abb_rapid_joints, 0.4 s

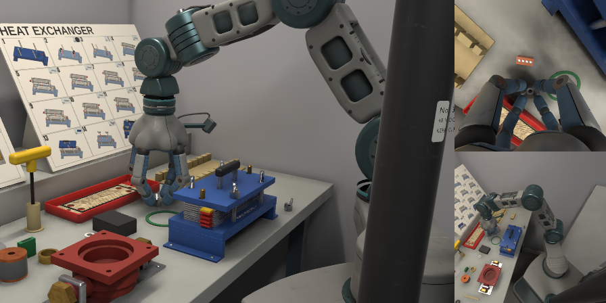R joints 35 -72 30 90 0 60 -86, 537 160 24, 0 0 -100, -54 84 0, 27, tips 0 -23 158, 23 0 157, 0 23 157, -23 0 157. Torso joints 527. Base. Camera -356 491 369, 85 -45 -26, -46 -89 5
MoveAbsJ [35.3,-72.3,29.7,90.4,0.0,59.8,-86.1], vmax, fine, tool0;
g_MoveTo 27.1;
Set_thumb [0.0,-23.3,157.5];
Set_index [23.0,0.0,157.3];
Set_middle [0.0,22.8,157.0];
Set_ring [-22.7,0.0,157.4];
Set_torso [526.6];
Set_base [0.0,0.0,0.0];

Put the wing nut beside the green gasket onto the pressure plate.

MoveAbsJ [35.5,-72.4,30.4,91.0,0.1,58.4,-86.1], vmax, fine, tool0;
g_MoveTo 25.6;
Set_thumb [0.0,-20.7,157.4];
Set_index [21.0,0.0,157.2];
Set_middle [0.0,20.9,157.0];
Set_ring [-20.7,0.0,157.3];
